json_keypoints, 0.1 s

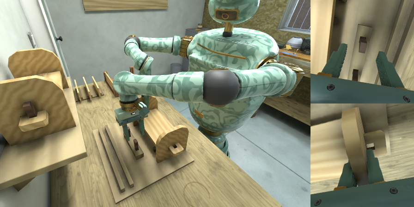R 409 -122 118, 1 2 -100, -1 -100 -2, 16. L 533 34 109, 0 16 -99, 100 -2 0, 51. Base. Camera 682 455 555, -41 -72 -56, -87 50 0
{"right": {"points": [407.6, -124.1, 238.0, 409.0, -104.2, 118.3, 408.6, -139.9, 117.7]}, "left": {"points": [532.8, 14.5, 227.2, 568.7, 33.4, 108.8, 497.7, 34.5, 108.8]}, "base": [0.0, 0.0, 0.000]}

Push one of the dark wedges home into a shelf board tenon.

{"right": {"points": [408.6, -124.5, 236.5, 409.2, -112.1, 116.7, 408.9, -132.1, 116.3]}, "left": {"points": [532.7, 13.6, 220.5, 565.6, 33.3, 102.4, 501.6, 34.3, 102.0]}}
